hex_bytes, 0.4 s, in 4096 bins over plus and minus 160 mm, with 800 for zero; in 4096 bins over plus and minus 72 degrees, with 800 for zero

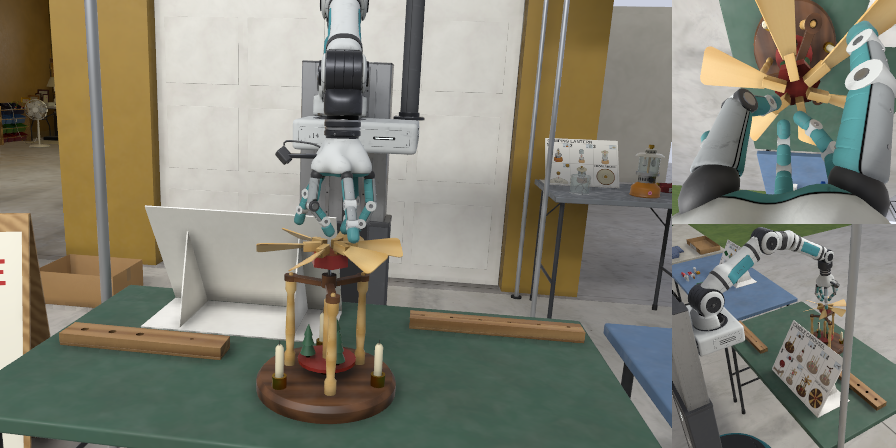R 14 229 991, 1 100 -6, 88 2 47, 23, tips 0 -19 146, 95 -31 142, 12 16 147, -11 15 146, -102 -33 139. Base. Camera 529, 1 22 98, 100 -3 0

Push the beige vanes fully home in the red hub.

8B67D27F87F683BB96DB88007F47FD8717D67AE8008008008008008007CF7FA7C9800800800
